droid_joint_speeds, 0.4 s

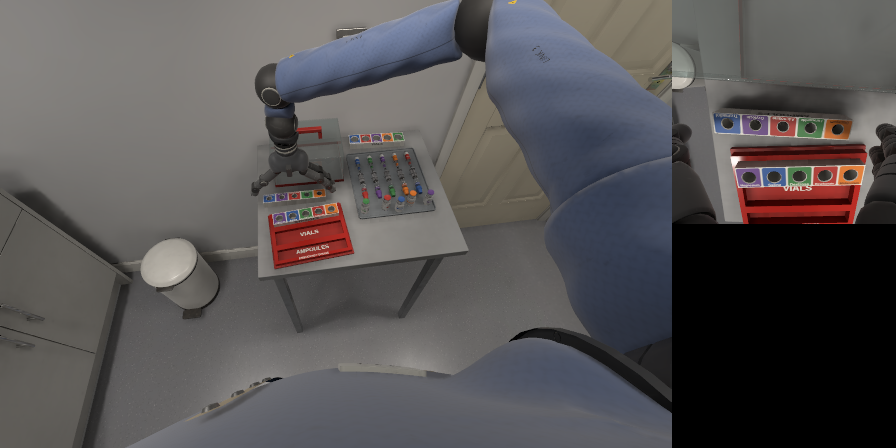R joints 87 14 -112 89 -67 -2 -104, 752 31 899, -1 0 -100, -2 -100 0, 152, tips 0 -119 156, 15 119 160, -15 119 160. Torso joints 871. Base. Head -8 57. Camera 128 -13 1672, 53 -7 -84, -14 -99 0

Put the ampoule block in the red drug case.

[-0.07, -0.02, -0.03, -0.07, 0.05, -0.04, -0.04, 0.00, 0.000, 0.000, 0.000, 0.000, 0.000, 0.000, 0.000, 0.000, 0.000, 0.000, 0.000, 0.000, 0.000, 0.00, 0.00]
